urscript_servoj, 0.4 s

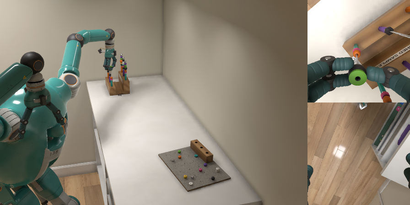R joints 170 100 -91 121 140 -115 4, 278 -284 1166, -1 0 -100, 47 88 0, 126, tips 0 -75 146, 12 74 147, -12 74 147. L joints 85 139 -107 56 -47 79 13, 58 810 973, -2 4 -100, 11 99 4, 13, tips 0 16 129, 12 -14 130, -12 -14 130. Torso joints 394. Base. Camera 961 -1198 1772, -26 86 -43, 96 29 0
servoj([2.9673, 1.7425, -1.5968, 2.1170, 2.4400, -2.0145, 0.0660]) # right
rq_move(0) # right
set_thumb([0.000, -0.075, 0.146]) # right
set_index([0.012, 0.074, 0.147]) # right
set_middle([-0.012, 0.074, 0.147]) # right
servoj([1.4888, 2.4279, -1.8708, 0.9741, -0.8272, 1.3869, 0.2200]) # left
rq_move(228) # left
set_thumb([0.000, 0.016, 0.129]) # left
set_index([0.012, -0.014, 0.130]) # left
set_middle([-0.012, -0.014, 0.130]) # left
set_torso([0.394])
set_base([0.000, 0.000, 0.0000])

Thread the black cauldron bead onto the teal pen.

servoj([1.4954, 2.4257, -1.8850, 0.9815, -0.8252, 1.3733, 0.2213]) # left
rq_move(255) # left
set_thumb([0.000, 0.014, 0.128]) # left
set_index([0.012, -0.012, 0.129]) # left
set_middle([-0.012, -0.012, 0.129]) # left
